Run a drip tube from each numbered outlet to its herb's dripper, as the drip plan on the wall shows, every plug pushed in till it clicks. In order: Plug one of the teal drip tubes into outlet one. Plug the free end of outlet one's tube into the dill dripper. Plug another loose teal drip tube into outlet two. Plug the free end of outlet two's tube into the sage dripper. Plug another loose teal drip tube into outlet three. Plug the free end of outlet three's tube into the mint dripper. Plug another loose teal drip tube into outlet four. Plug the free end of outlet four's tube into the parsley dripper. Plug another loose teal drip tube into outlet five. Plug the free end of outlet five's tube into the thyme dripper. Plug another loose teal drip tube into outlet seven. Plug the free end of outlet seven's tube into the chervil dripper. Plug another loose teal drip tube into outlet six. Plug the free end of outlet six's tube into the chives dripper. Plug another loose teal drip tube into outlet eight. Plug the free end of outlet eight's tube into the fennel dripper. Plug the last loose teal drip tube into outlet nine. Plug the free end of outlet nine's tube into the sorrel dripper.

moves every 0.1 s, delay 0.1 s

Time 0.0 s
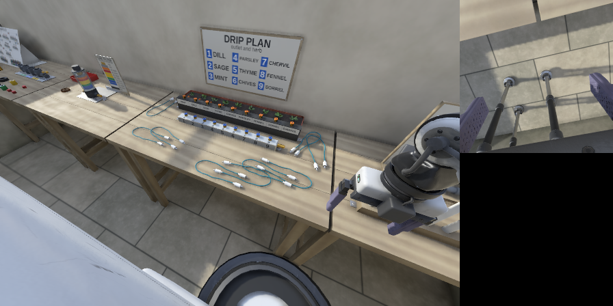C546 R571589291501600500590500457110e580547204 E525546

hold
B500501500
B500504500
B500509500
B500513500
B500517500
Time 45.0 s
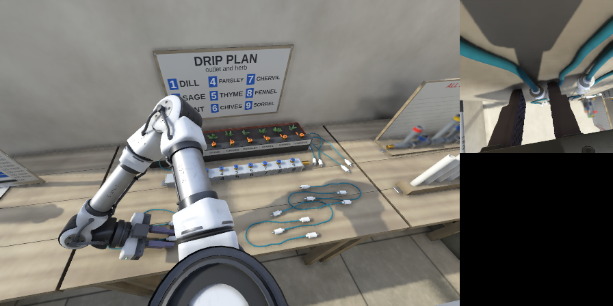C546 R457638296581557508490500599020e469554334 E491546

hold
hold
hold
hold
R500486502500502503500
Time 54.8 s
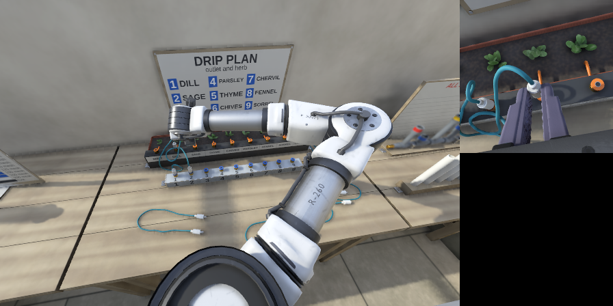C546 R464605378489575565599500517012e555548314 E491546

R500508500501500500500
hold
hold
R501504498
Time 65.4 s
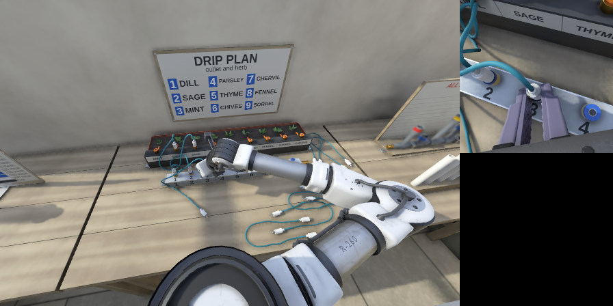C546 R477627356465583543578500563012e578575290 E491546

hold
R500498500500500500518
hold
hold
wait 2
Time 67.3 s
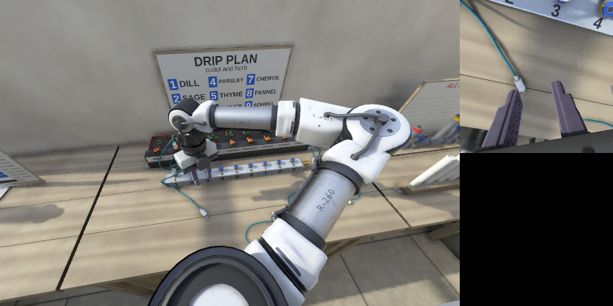C546 R478613330512598483580500559033e559545310 E491546

R497526466465502475500
R498530477475502482500
R499528488486501489500
R500517495494500495500
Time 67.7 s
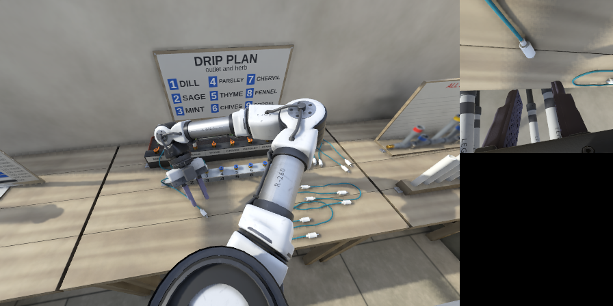C546 R477624318539574444582500557033e538552328 E491546

R500506499498500499500
hold
hold
R501510498500495500500e494502503
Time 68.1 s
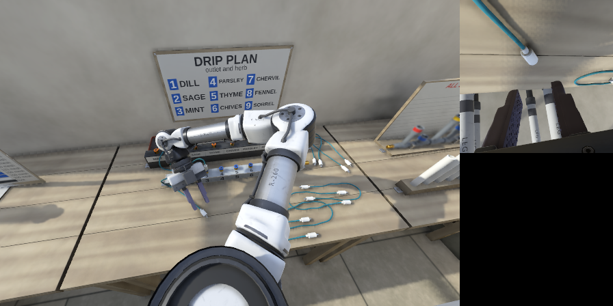C546 R477627318540571442582500557033e535557330 E491546

R502520497500490500500e490506506
R501525497500490500500e486504507
R501524499500492500500e485498506
R501518500501495500500e489498504
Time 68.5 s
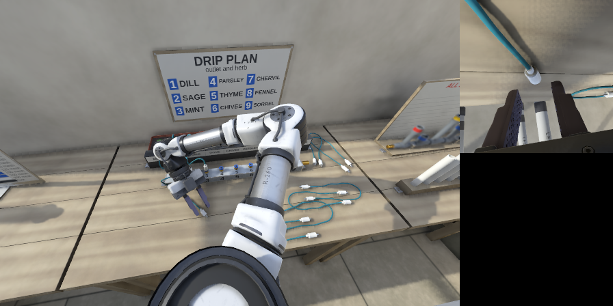C546 R478635316547570447575500566033e532558332 E491546

R500511500e496501502
R500505500
hold
hold
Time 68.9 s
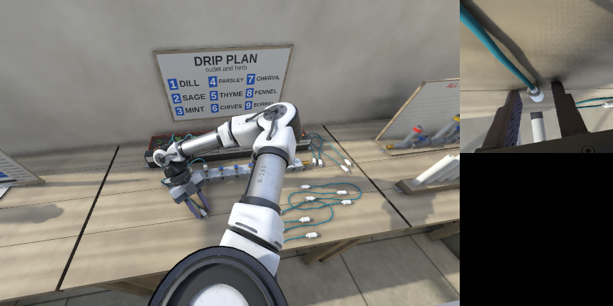C546 R478639316549571449573500568033e529558334 E491546

R500501500500500500467
hold
hold
hold
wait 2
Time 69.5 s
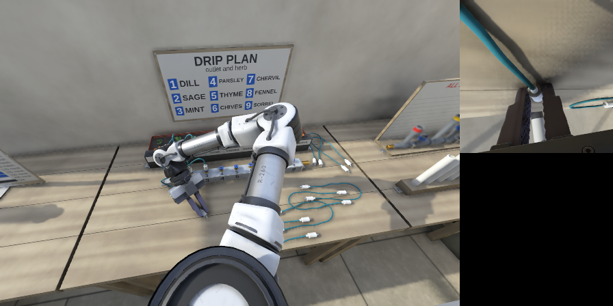C546 R478639316548571448573500568013e529558334 E491546

hold
hold
R499486503502501502500
R495470506505503505500
R487457513511506509500
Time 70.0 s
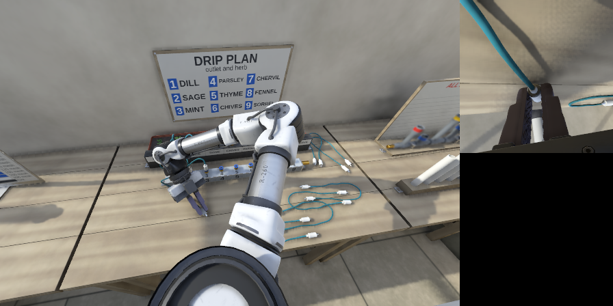C546 R478635317546573449574500568012e530557333 E491546

R479452521516508513500e518462480
R473451528521510517500e522475480
R469454532525512519500e524488482
R465462538529513519500e518502490
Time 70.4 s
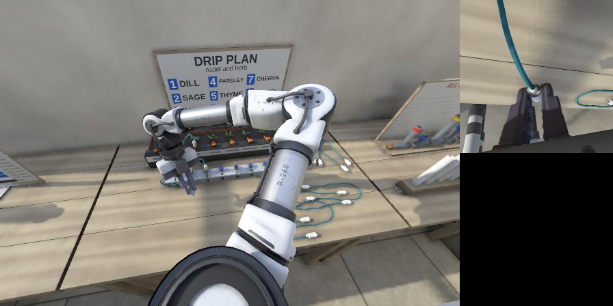C546 R470617325528589463580499560012e537544326 E491546

R459469544533514519500e510510498
R454481549535515518500e500509504
R452490552536515517500e489499506
R451497552536514514500e478494510
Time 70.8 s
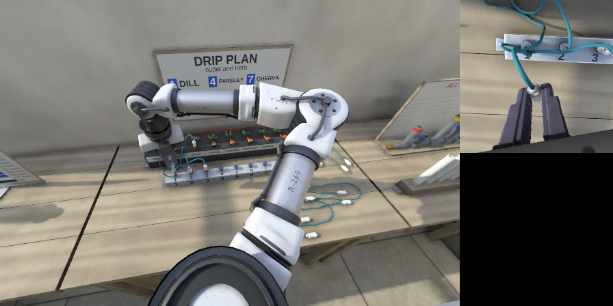C546 R450603346496599512592499539012e541545324 E491546

R452500552534513512500e469505518
R453503551531512509500e460513523
R457507546527510507500e456511521
R472516529519507504500
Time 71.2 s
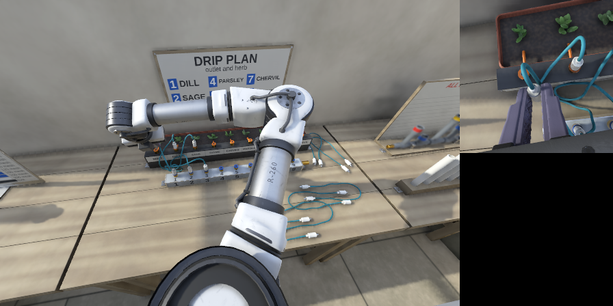C546 R430603368488581557598500521012e529546330 E491546

R488523511511504502500
R498519502505501501500
hold
R501502500
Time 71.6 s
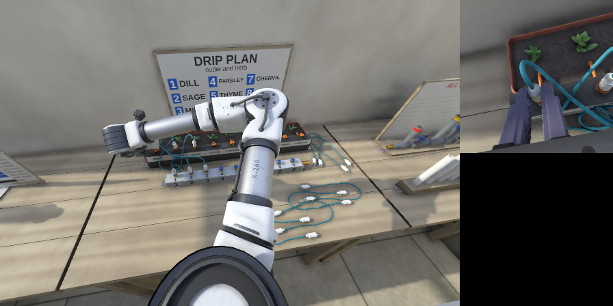C546 R425610373489572569599500516012e519550335 E491546

hold
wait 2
R501504502
R502507503
R501508502
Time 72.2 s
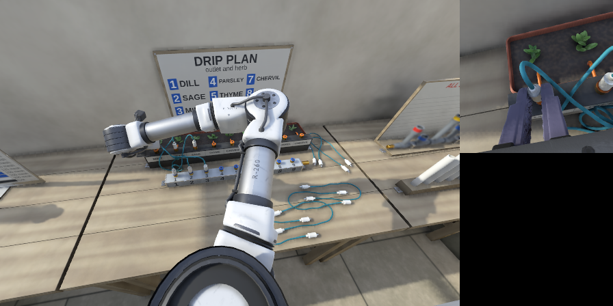C546 R426611373489572569599500516012e520551335 E491546

R501508501
R500511500
R501516500
R500520501
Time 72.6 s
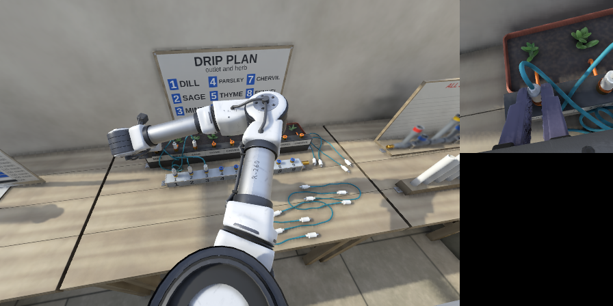C546 R426613374488571569599500516012e520552335 E491546

R501524501
R501523501
R501519501
R501511501
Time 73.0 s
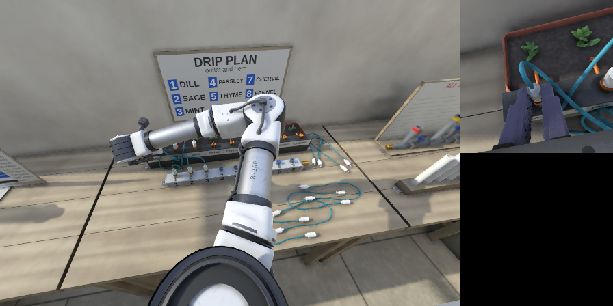C546 R425615374488569571599501516012e519554337 E491546

R501503501
R501501501
hold
hold
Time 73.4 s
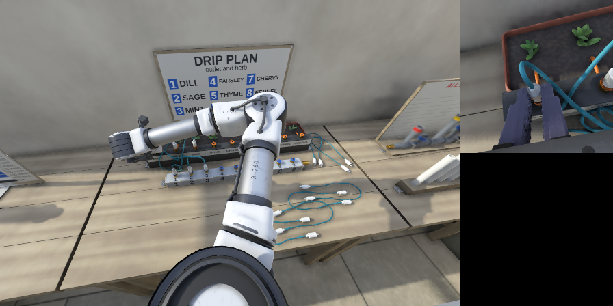C546 R426615374488571569599500516012e520552335 E491546

R501501501499501500518
hold
hold
hold
R500501500500500499500
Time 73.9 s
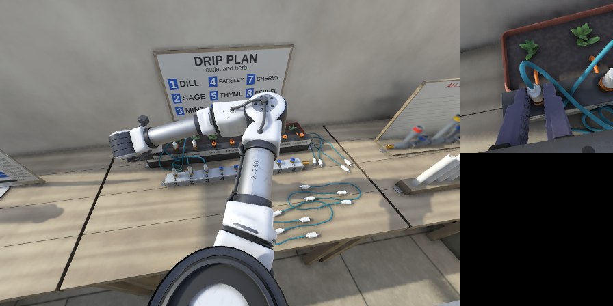C546 R426615374489572569599501516023e520553335 E491546

hold
hold
hold
R503489490
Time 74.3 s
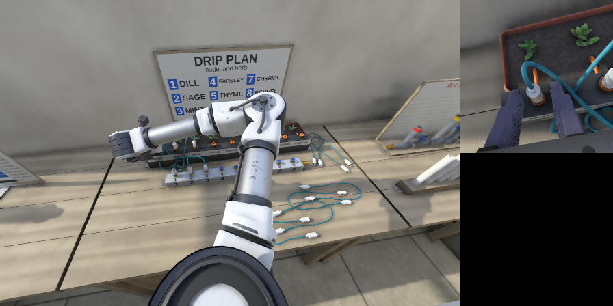C546 R426615374489572569599500516030e519553335 E491546

R507477480499501500500e509490495
R518467474495504500500e516483490
R529466473489507499528
R541475471484510498500
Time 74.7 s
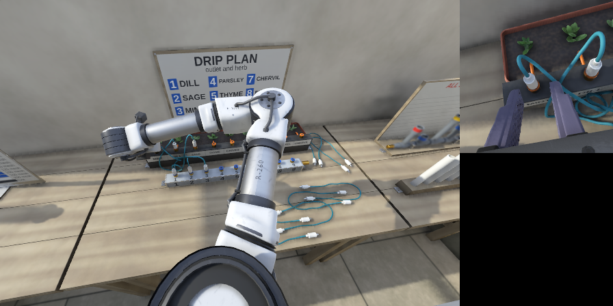C546 R430607367491574567599500513030e523548333 E491546

R550486469481511499500
R554494468479513500500
R555498467478515500500
R554500467476515501500e543513477
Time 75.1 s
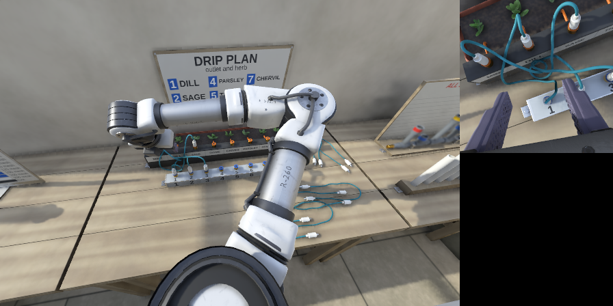C546 R449599354501589546600501497058e538544325 E491546

R554500468475516503500e545519474
R555500468475517505500
R554500468475517506500
R553500468475516508500
